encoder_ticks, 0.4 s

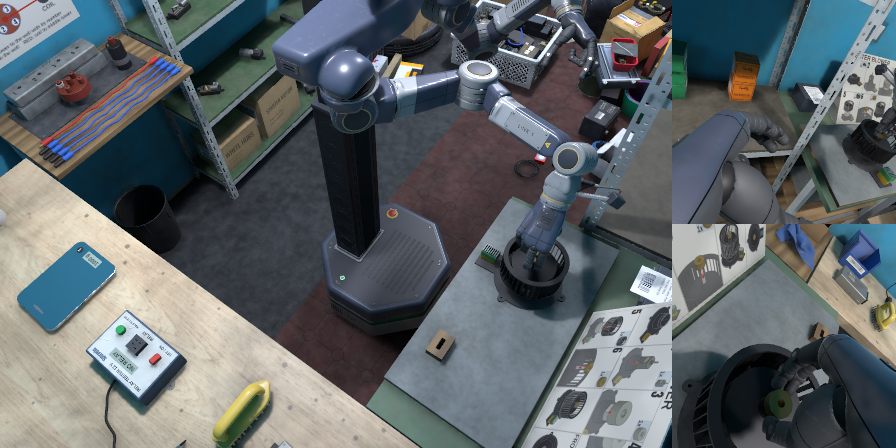R joints -47 82 83 67 -115 -80 72, 563 -206 1026, 0 0 -100, 2 -100 0, 28, tips 15 25 124, 24 66 125, 7 68 125, -10 41 56, -22 42 51. L joints 77 43 -39 112 93 -94 32, 403 248 1156, -2 -82 -57, -100 2 1, 80, tips 15 1 125, 24 -94 125, 6 -94 125, -10 -40 66, -21 -39 59. Torso joints 639. Base. Camera 635 -886 2060, -40 41 -82, 80 59 -10
1508,2980,2994,2813,744,1133,2865,28,15,25,124,24,66,125,7,68,125,-10,41,56,-22,42,51,2928,2532,1601,3320,3102,974,2416,80,15,1,125,24,-94,125,6,-94,125,-10,-40,66,-21,-39,59,639,0,0,2048

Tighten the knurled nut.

1418,3033,3087,3055,939,1443,2253,32,14,24,124,24,69,125,7,71,125,-10,40,62,-22,41,54,2926,2534,1601,3319,3102,975,2418,80,15,1,124,24,-94,126,6,-95,125,-10,-40,66,-21,-39,59,638,0,0,2048
